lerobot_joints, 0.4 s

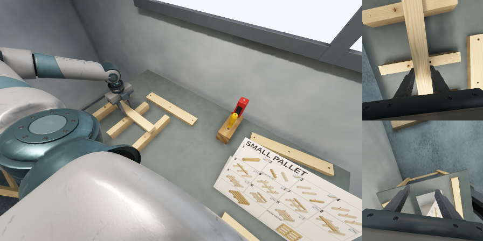R joints 109 90 -108 117 -89 91 -39, 423 -542 279, 0 0 -100, -91 40 0, 76. L joints 72 96 -103 112 79 -61 106, 345 608 99, 1 0 -100, 100 -3 1, 45. Torso joints 773. Base. Head 37 54. Camera 111 45 728, 47 36 -81, 61 -80 0
{"right_j1.pos": 109.1, "right_j2.pos": 89.5, "right_j3.pos": -107.5, "right_j4.pos": 116.9, "right_j5.pos": -89.3, "right_j6.pos": 91.1, "right_j7.pos": -38.8, "right_grip.pos": 60, "left_j1.pos": 72.1, "left_j2.pos": 96.3, "left_j3.pos": -102.6, "left_j4.pos": 111.9, "left_j5.pos": 79.5, "left_j6.pos": -60.7, "left_j7.pos": 106.4, "left_grip.pos": 35, "t1.pos": 772.7, "forward.pos": 0.0, "left.pos": 0.0, "turn_left.pos": 0.0, "pan.pos": 37.2, "tilt.pos": 53.8}

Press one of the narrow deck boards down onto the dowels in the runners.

{"right_j1.pos": 109.4, "right_j2.pos": 89.4, "right_j3.pos": -107.9, "right_j4.pos": 116.7, "right_j5.pos": -89.3, "right_j6.pos": 91.0, "right_j7.pos": -38.8, "right_grip.pos": 60, "left_j1.pos": 73.6, "left_j2.pos": 101.3, "left_j3.pos": -108.5, "left_j4.pos": 114.0, "left_j5.pos": 77.8, "left_j6.pos": -57.0, "left_j7.pos": 104.0, "left_grip.pos": 27, "t1.pos": 772.6, "forward.pos": 0.1, "left.pos": -0.1, "turn_left.pos": 0.0, "pan.pos": 37.2, "tilt.pos": 53.8}
